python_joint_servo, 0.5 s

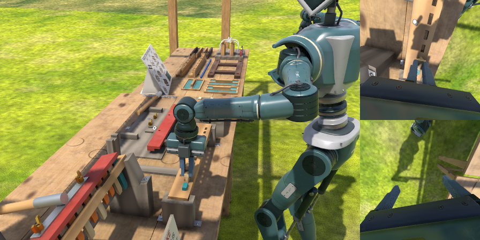R joints 108 98 -89 134 -79 106 -103, 266 -381 266, -1 0 -100, 64 77 -1, 110. L joints 94 123 -102 97 -93 82 -86, 160 645 134, 1 0 -100, -87 -49 -1, 13. Torso joints 444. Base. Camera -401 1260 703, 62 -66 -43, -73 -68 -3
right.servo_j([1.883, 1.717, -1.553, 2.337, -1.370, 1.843, -1.802])
right.gripper.move(0.110)
left.servo_j([1.645, 2.146, -1.776, 1.696, -1.624, 1.427, -1.501])
left.gripper.move(0.013)
torso.move(0.444)
base.move(0.000, 0.000, 0.000)

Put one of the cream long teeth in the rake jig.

left.servo_j([1.657, 2.137, -1.854, 1.684, -1.643, 1.357, -1.497])
left.gripper.move(0.007)
